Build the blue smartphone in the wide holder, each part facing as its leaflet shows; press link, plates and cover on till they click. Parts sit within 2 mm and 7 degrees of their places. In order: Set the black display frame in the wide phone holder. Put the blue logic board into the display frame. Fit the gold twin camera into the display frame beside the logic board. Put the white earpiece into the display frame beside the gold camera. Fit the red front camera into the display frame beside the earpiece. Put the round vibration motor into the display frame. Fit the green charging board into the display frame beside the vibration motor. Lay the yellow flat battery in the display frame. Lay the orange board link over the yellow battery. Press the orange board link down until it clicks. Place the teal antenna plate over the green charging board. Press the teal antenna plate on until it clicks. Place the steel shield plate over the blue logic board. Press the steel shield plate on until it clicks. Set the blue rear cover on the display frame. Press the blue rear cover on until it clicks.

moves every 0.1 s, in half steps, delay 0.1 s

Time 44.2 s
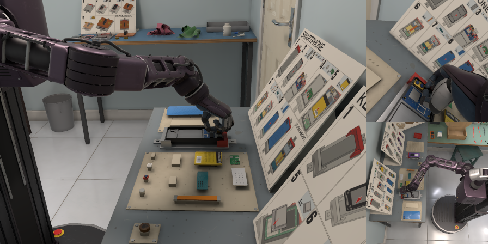C524 R521600456501600500600499492000t514531590i515548591m505536563r492534556l482533550e458540404

R499486498e500484496
R499482498
R500486500
hold
hold
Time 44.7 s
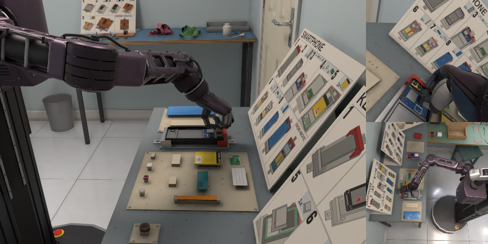C524 R521598456501600500600499492000t514530590i515549592m505536563r492534556l482533550e458537404

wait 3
R508506498500500504500t500495500i499504499
R518512495499500507500
R519518496
R510516501
R502510503
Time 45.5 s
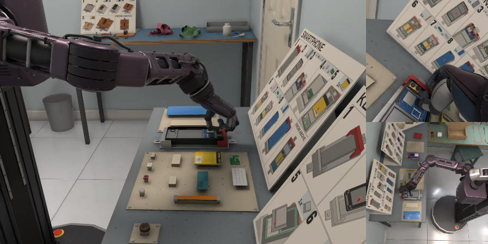C524 R524600455497600500600503492006t514526590i515553591m505536563r492534556l482533550e459538406

R498504505500500500500
hold
R498500505
R498500505
R497498506
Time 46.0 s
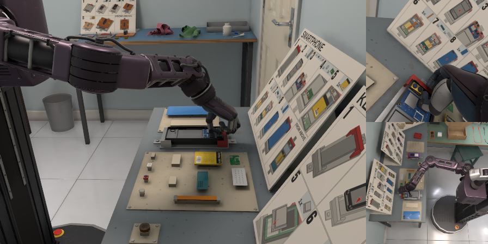C524 R524601455497600500600503492006t514526590i515553591m505536563r492534556l482533550e459539407

R498498505
hold
hold
hold
hold
R485482494
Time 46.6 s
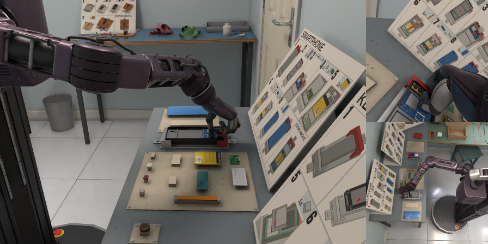C524 R524601456497600500600503492006t514525590i515553591m505536563r492534556l482533550e459539407

R471468485
R444470463
R421484446499502498500
R407498438e445494411
R403502435499502498500e439494413
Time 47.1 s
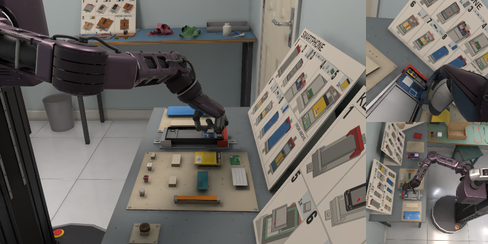C524 R514597448498600500600502492006t514525590i515553591m505536563r492534556l482533551e455537397

R403504435500502500500e435492417
R403504435500502500500
R403502435500502500500
R403502435500502500500
R411504440499502498500
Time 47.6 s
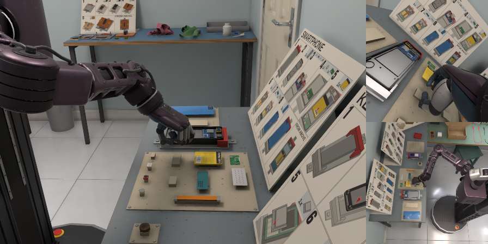C524 R492597433500600500600500490006t514525590i515553591m505536563r492534556l482533551e439536378

R422506448
R445512464
R469514481
R489514493
R497510499
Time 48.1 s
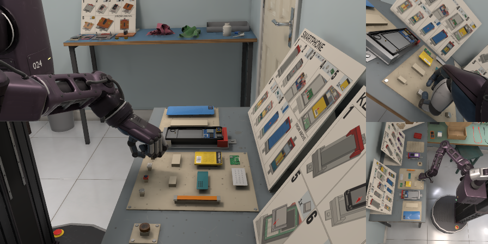C524 R478599423501600500599499489006t514525590i515553591m505536563r492534556l482533551e424537368

R498506501
hold
hold
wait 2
R501510502500498500500
R502518503500494500500
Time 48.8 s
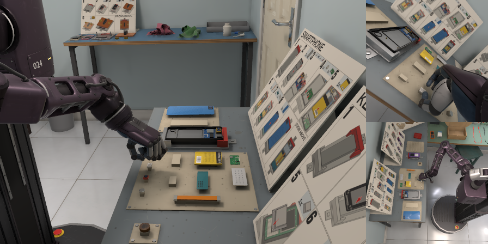C524 R478601423500600500599500489006t514525590i515553591m505536563r492534556l482533551e423537368

R502520503500494500500e503500501
R501514502500494500500e501500502
Re501498502
hold
hold
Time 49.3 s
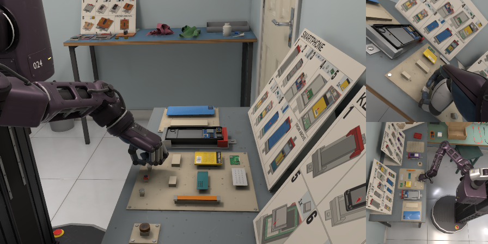C524 R478604423500600500600500493006t514525590i515553591m505536563r492534556l482533551e424538368

Rt500505500i500496500
hold
Ri500496500
Rt500502500i500496500
Rt500499500i500499500r500500499l501500499
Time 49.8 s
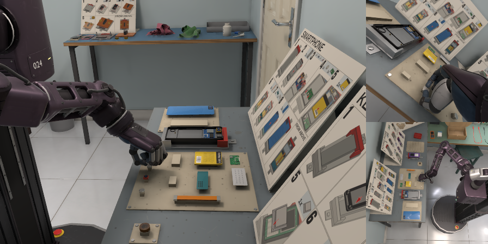C524 R478604423500600500600500493001t514529590i515550592m505536563r492534556l482533551e424538368

Rt501501498i501497498m500500498r500500498l501500498
Rm500500497r500500497
Rt501503499i501497499l500500498
Rm500500497r500500498l500500498
Ri500497499r500500498l500500498
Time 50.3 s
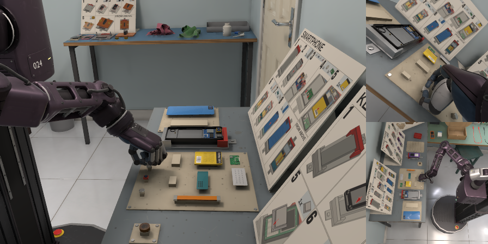C524 R478604423500600500600500493001t515529590i516548591m505536560r492534553l482533548e424538368

Rm500500497r500500498l500500498
Rr500501498l500501498
R502488503
R508464507
R528452521499500498500
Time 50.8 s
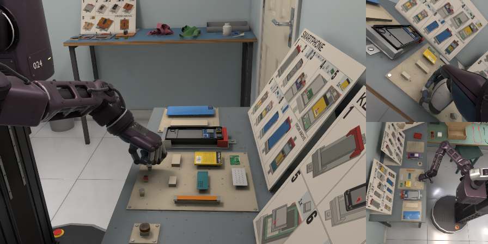C524 R478603423500600500600500493001t515529590i515548591m505536556r492534550l482534545e424538368

R553462541499502494500
R576482558500502491500
R587494564499502489500
R589498564498502488500e578510564
R588500565498502488500e572510567
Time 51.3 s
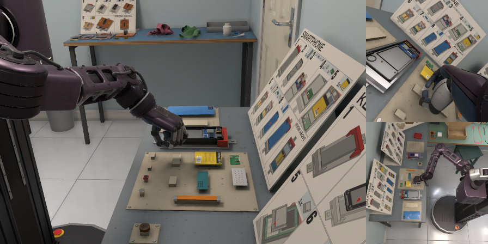C524 R493597434506600499600494492001t515529590i515548591m505536556r492534550l482534545e435537375

R588500565499502487500e566506568
R588500565499500487500e559514572
R586498562499500487500e551514570
R582500559498502488500e548514572
R567502549499502489500
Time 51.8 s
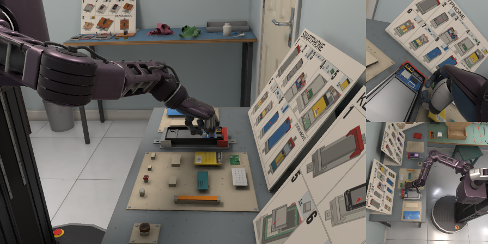C524 R514597448515599498599485492001t515529590i515548591m505536556r492534550l482534545e451539392

R546506536t500504498m500501499r500501499
R524508518
R508510507
hold
R498504501
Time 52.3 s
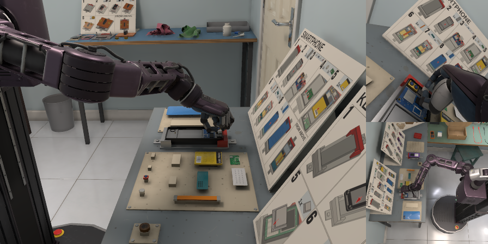C524 R523599454518598498598482491001t515529590i515548591m505537555r492535549l482534545e456541401

hold
R499500503
hold
hold
R498504501508500498500
R498508501515498498500
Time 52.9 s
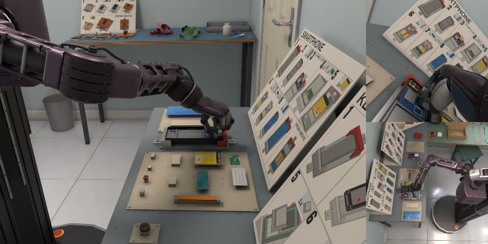C524 R523599454518598498598481491001t515529590i515548591m505537555r492535549l482534545e456542401

R497510499519498496500
R497508499517496497500
hold
hold
R498504504
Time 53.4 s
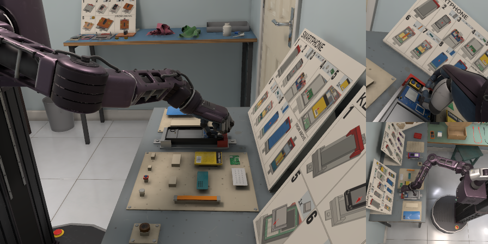C524 R523601454520597510598481491001t515529590i515548591m505537555r492535549l482534545e453545398

R496504505
hold
R494502506
R496502505
R498502504500500500500
hold
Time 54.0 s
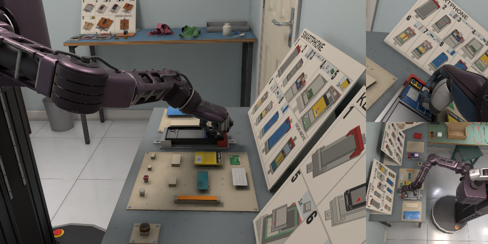C524 R522601455520597510598481491001t515529590i515549591m505537555r492535549l482534545e453545398

R500502500
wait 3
Rt500502500i500498500
Rt500501500i500499500
Rt500498500i500502500
hold
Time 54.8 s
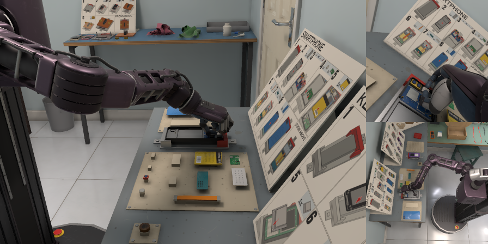C524 R522601455520597510598481491001t515529590i515548591m505537555r492535549l482534545e453545398

Rt500498500
hold
Rt500498501i500502501
Rt500498501
Rt499497501i499502501
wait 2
R485486490499500503500t500496501i500503501
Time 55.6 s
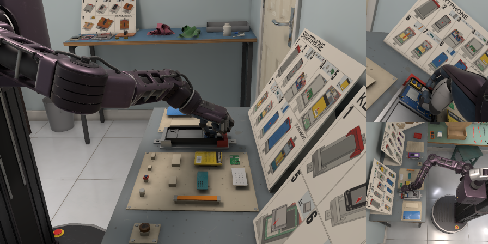C524 R522601454520597510598481491004t515527590i515551591m505537555r492535549l482534545e453545398

R470472476498500504500i499503501
R446470450497500506500t500498501i500502500m500500501r500500501e467470443
R428484430496502509500t500501500m500499504l500500501e452470428
R414498418495502512500m500500505r500500502l500500503e440474423
R411502415494502513500m500500505
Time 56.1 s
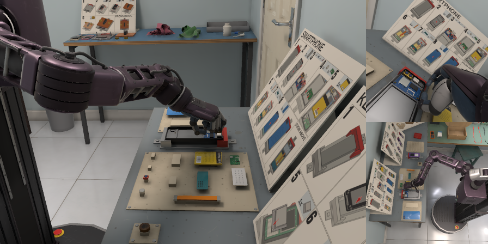C524 R514597446517598509598484491008t514524591i515553592m505537557r492535550l482534545e448541389

R411502417494500513500t500501500r500500502l500500502
R412500414494500513500l500500501
R412500414494500513500m500500501r500500502l500500501
R412502414494500513500
R414504418494500513500
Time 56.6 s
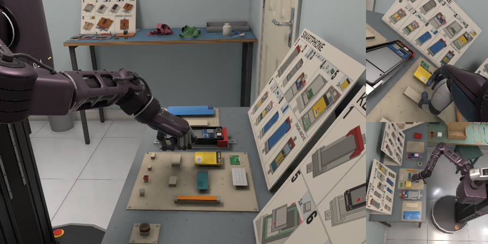C524 R493597426508600504599493490007t514525591i515554591m505537562r492535553l482534548e430537372

R423504429495502512500r500499501l500500501
R444510449495502507500
R467514470r500499502l501499501
R486516487r500499501
R495512496
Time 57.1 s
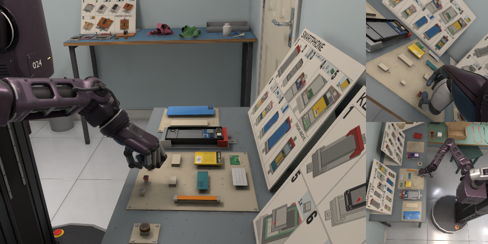C524 R477599410501600500599499490007t514526591i515554591m505537562r492534555l482533550e412535363

hold
R501502502
Re504490500
hold
hold
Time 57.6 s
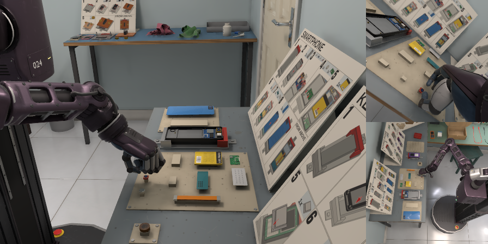C524 R477601410500600500599500490007t514526591i515554591m505537562r492534555l482533550e412535363

hold
hold
R499508503500498500500
R500518504
R501520506500496500500
R503514505
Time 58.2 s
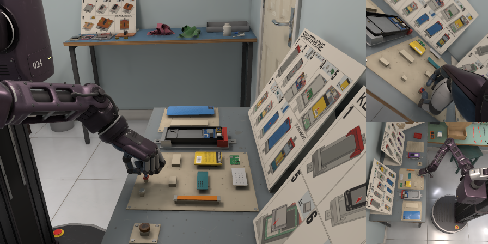C524 R477602410500600500600500490007t514526591i515554591m505537562r492534555l482533550e413534363

hold
hold
hold
Rt500504500i500495500
hold
Ri500495500
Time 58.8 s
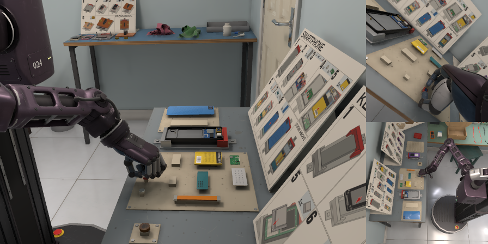C524 R477604410500600500600500492006t514526591i515553592m505537562r492534555l482533550e414535363

Rt500503500i501495500
Rt500498500i500499500
Rt500501498i500497498m500500499r500500499l500500499
Rm500500497r500500497l500500498
Rt501504498i501496498
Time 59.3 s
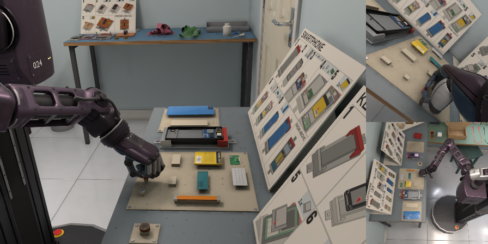C524 R477604410500600500600500492002t514528591i515548592m505537562r492534555l482533550e414535363

Rm500500497r500500497l500500498
Rm500500497l500500498
Rr500501498
Rt500504499m500500498l500501498
R503486505
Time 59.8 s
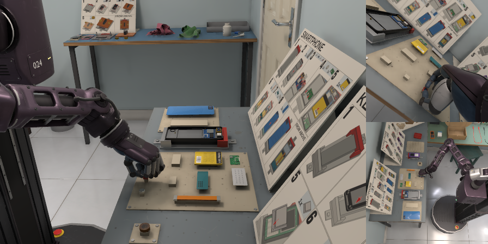C524 R477604410500600500600500492002t515528590i516548591m506537557r492534551l482533547e414535363

R509462511
R530452529499500498500
R555464552499500494500
R577482571499500489500
R587496580499500489500
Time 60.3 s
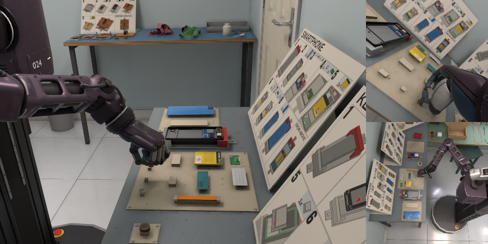C524 R482597415502600500600498492001t514528591i516547591m506537556r492535550l482534545e419534365

R587498580499500489500
R585500581499500489500i500497499r499501499e587514564
R584498579499502487500e584508572
R587498580499500487500e576510574
R586500578498500488500e568512576
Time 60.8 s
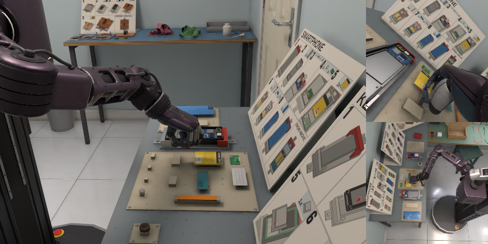C524 R503597433510599499599490491001t514528591i515548592m506537556r491535550l482534545e440537380

R582500575499500489500
R569502564499500489500
R548506549
R526508526500500496500
R510510510
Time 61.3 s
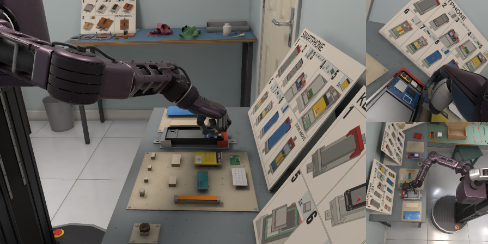C524 R521597449518598498598482492001t514528591i515548592m506537556r491535550l482534545e454540396

hold
R498504501
hold
hold
hold
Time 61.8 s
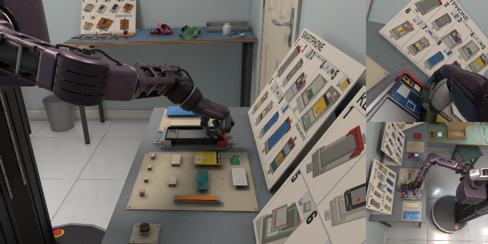C524 R522599450519598498598481491001t514528591i515548592m506537556r491535550l482534545e454542398

hold
R497506499502502499500
R496512498503502498500
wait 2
R497502502
R496502505
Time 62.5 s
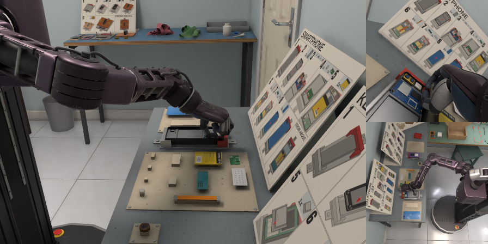C524 R522600450519598500598481490001t514528591i515548592m506537556r491535550l482534545e454543398

hold
R496500505
hold
hold
hold
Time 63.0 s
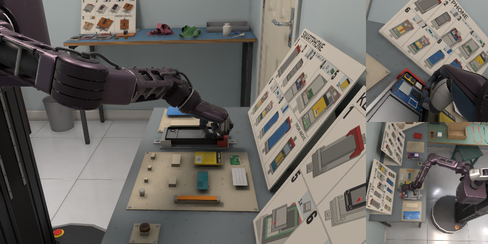C524 R522600450519598500598481490001t514529591i515548592m506537556r491535550l482534545e454543398

hold
R499502503
hold
hold
Rt501502499i501497499
Rt500501500i500499500
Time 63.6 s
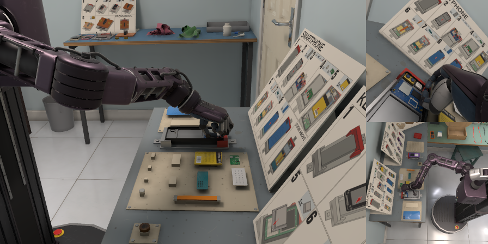C524 R522600450519598500598481490001t514529591i515548592m506537556r491535550l482534545e454543398

Rt500499500i500501500
Rt500497500i499503500
hold
R498500501t500498500
Ri500502501
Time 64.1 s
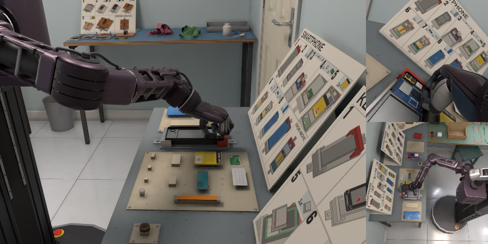C524 R522601450519598500598481490003t514528590i515549591m506537556r491535550l482534545e454543398

Rt500498501i499503501
hold
Rt500497501
hold
Rt500496501i500502501
R493492495t500494501i499505501
R482478485501500502500t500493501i499505502
R463472463500500504500i499503501
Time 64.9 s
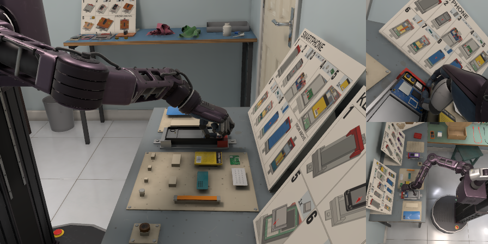C524 R522600450519598500598481490005t515527590i515553591m506537556r491535550l482534545e454543397

R444476442500500509500t500499500m500500502r500500501l500500501e462470437
R431490422500500512500t500502500i500499499m500500504r500498503l500500502e445472423
R425500416500498512500t500503499m500500505l500500502e435476422
R424500414500498512500r500499503
R424502414500498512500m500500502l500500501
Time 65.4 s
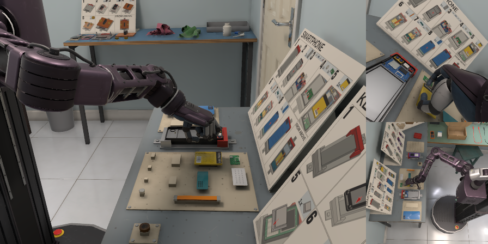C524 R509597435513599500599487490010t515523591i514555592m506537560r491534552l482534547e444538383

R424500414500498512500t500501500r500500502l500500501
R425500416500498512500l500500501
R425500416500500512500m500500501r500500502
R424502414500500512500l501500501
R429502419500500512500
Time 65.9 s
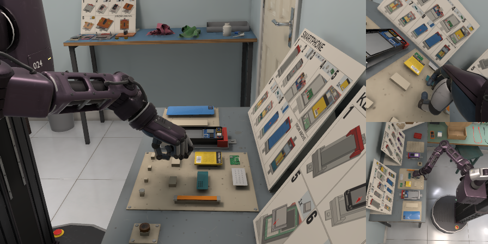C524 R491597415504600500600496492008t515525590i514555592m506537562r491533555l481534548e423534367

R435502426500498512500
R446502441500498509500l500499501
R461504460
R479506480499500503500
R493508492
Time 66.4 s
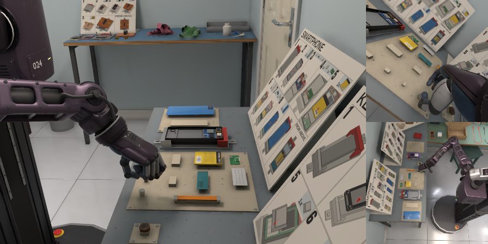C524 R477598399497600501600503492008t515525590i514555592m506537562r491533556l482533550e404532360

R499506498
hold
hold
hold
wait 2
R499510503
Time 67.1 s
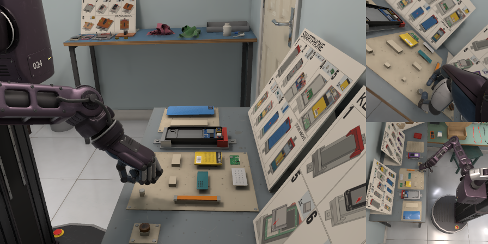C524 R476599398497600500600503492008t515525590i514555592m506537562r491533556l482533550e403532360

R500518504
R500524504e511504503
R501522506e510500501
R500516504
R500510504
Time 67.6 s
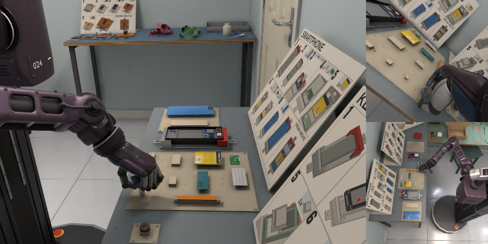C524 R476603398496600500600504492008t515525590i514555592m506537562r491533556l482533550e405533361

hold
hold
hold
Rt500504500i501495500
hold
Ri501495500
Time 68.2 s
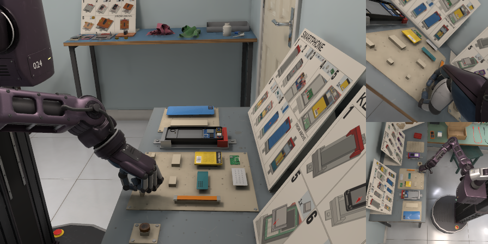C524 R476604398497600500600503492005t515527590i515552592m506537562r491533556l482533550e406533361

Ri501495500
Rt500501500i500495500
Rt500498499i500499499
R500500500t500502498i500498498m500500499r500500499
Rt501505497i501496497m500500497r500500497l501500498
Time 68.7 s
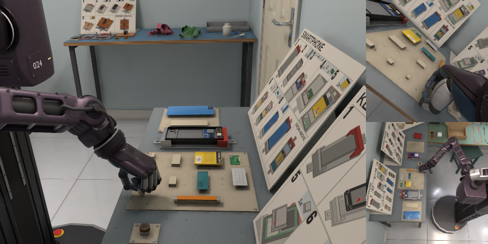C524 R476604398497600500600503492002t515527590i516548592m506537562r491533556l482533550e406533361

Rt501506498i501494497
Rm500500497r500500497
Rt500507497i501493496m500500497l501500498
Ri501493497r500500498
Rm500500497r500500498l500500498
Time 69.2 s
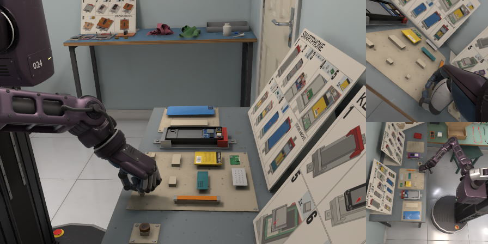C524 R476604398497600500600503492002t515527590i515547591m506537558r491533552l482533547e406533361

hold
R501494511t501508497m500500497r500500498l500500498
R505482525
R509476543
R513480559m500501499r500501498l500501499
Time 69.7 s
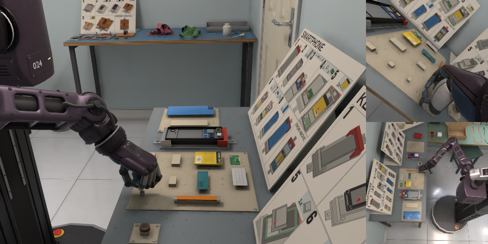C524 R477602401497600500600503492002t515528591i515547592m506537554r492533550l482533544e406533361

R516488569
R516492573
R516492573
R516492573e565504530
R516494573r500501499l500501499
